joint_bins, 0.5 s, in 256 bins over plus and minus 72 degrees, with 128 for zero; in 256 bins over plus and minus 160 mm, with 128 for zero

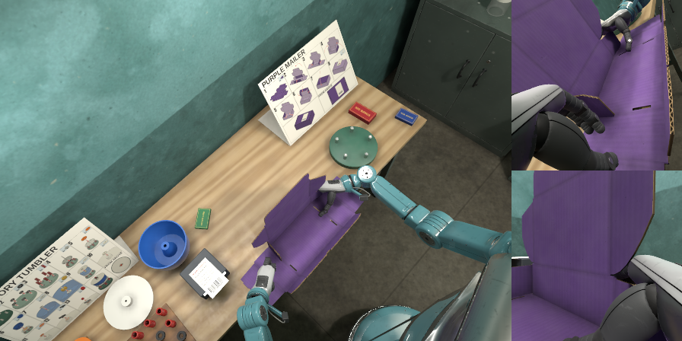R joints 43 4 3 53 81 -64 -44, 621 -85 828, -1 82 -58, 84 32 44, 68, tips 24 7 124, 21 92 126, 4 89 126. L joints 44 42 -35 94 74 -58 -24, 547 196 841, 5 -17 -98, -64 75 -17, 35, tips 17 -29 125, 20 -74 126, 5 -85 125. Torso joints 263. Base. Camera 327 288 2067, 39 -24 -89, -69 -71 -11

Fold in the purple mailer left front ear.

128 128 128 128 128 128 128 190 128 128 128 128 128 128 128 128 128 120 134 134 134 129 132 141 201 128 146 128 128 111 128 128 118 128 128 128 128 128
